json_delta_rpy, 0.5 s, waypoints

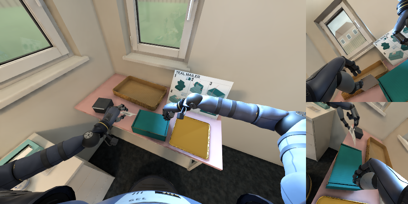R 476 -75 923, -11 3 -99, 55 83 -3, 0, tips 15 44 124, 21 55 125, 4 50 125, -13 51 121, -28 53 109. L 488 187 959, 65 -28 -71, -67 24 -71, 19, tips 16 -30 124, 24 -63 125, 6 -63 125, -10 -40 66, -22 -39 60. Base. Head 2 48. Camera 129 3 1462, 67 2 -74, 3 -100 0

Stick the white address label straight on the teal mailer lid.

{"right": {"position": {"x": 0.0, "y": -0.1, "z": 0.0}, "thumb": {"thumb_x": 0.0, "thumb_y": 2.8, "thumb_z": -0.8}, "index": {"index_x": -0.1, "index_y": -2.4, "index_z": -0.1}, "middle": {"middle_x": 0.2, "middle_y": -0.7, "middle_z": -0.8}, "ring": {"ring_x": 0.0, "ring_y": 0.6, "ring_z": 0.3}, "little": {"little_x": -0.1, "little_y": 0.8, "little_z": 0.0}}, "left": {"position": {"x": 1.1, "y": -26.6, "z": 1.6}, "rotation": {"roll": 0.0, "pitch": 0.0, "yaw": 0.5}, "thumb": {"thumb_x": -1.0, "thumb_y": 0.0, "thumb_z": 1.0}, "index": {"index_x": 0.0, "index_y": -0.1, "index_z": 0.0}, "middle": {"middle_x": 0.0, "middle_y": -0.1, "middle_z": 0.0}, "ring": {"ring_x": 0.0, "ring_y": 0.1, "ring_z": 0.0}, "little": {"little_x": 0.3, "little_y": 0.0, "little_z": 0.1}}, "head": {"pan": 0.1, "tilt": 0.0}}
